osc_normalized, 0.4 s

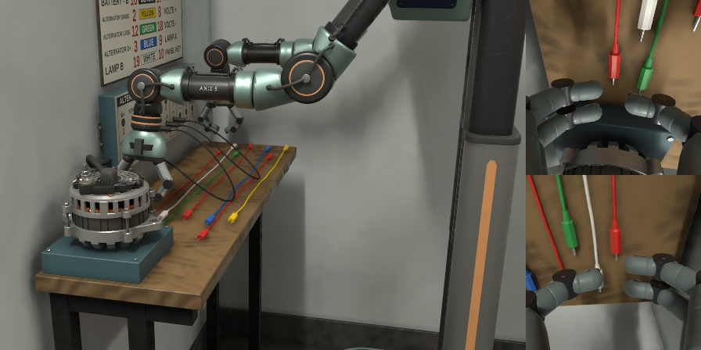R 586 -297 61, 2 -15 -99, 100 1 2, 18, tips 0 -18 129, 12 17 131, -12 17 130. L 583 313 59, 6 16 -99, -100 -5 -7, 19, tips 0 19 130, 12 -17 130, -12 -17 131. Base. Camera 81 1459 501, 20 -93 -30, -98 -22 1

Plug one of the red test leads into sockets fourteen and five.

[0.008, 0.011, -0.067, 0.000, 0.001, -0.007, 0.73, 0.000, 0.000, 0.000, 0.000, 0.000, 0.000, 0.000, 0.000, 0.000, 0.011, -0.023, -0.096, 0.000, 0.000, 0.000, 0.70, 0.000, 0.000, 0.000, 0.000, 0.000, 0.000, 0.000, 0.000, 0.000, 0.000, 0.000, 0.000]
